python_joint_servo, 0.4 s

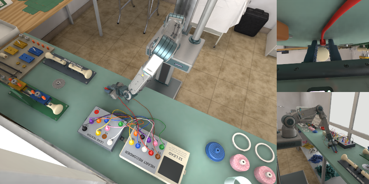R joints -13 67 -21 102 -68 41 -22, 530 -224 15, -2 -84 -54, 100 -2 -1, 25. Torso joints 563. Base. Camera 951 207 958, -46 -21 -86, -49 87 5
arm.servo_j([-0.225, 1.168, -0.375, 1.788, -1.181, 0.715, -0.388])
arm.gripper.move(0.025)
torso.move(0.563)
base.move(0.000, 0.000, 0.000)

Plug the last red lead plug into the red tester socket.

arm.servo_j([-0.224, 1.170, -0.376, 1.787, -1.182, 0.714, -0.387])
arm.gripper.move(0.000)
